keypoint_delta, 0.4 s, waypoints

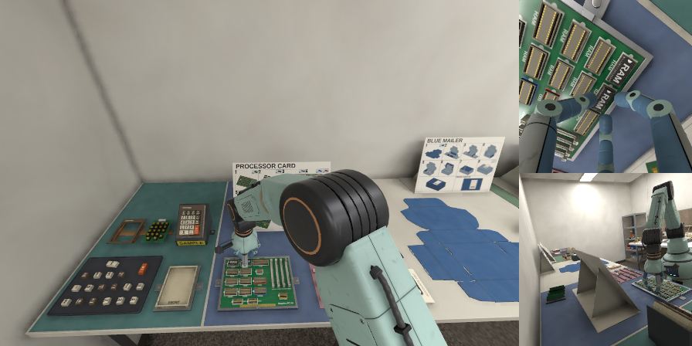R -51 651 407, 0 100 -1, -4 1 100, 27, tips 0 -21 147, 19 11 147, -18 11 146. Base. Camera 690, 0 56 83, 100 0 0

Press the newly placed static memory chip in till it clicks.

R500499498499500518501500482t500509500i491495500m507496500 B500500500
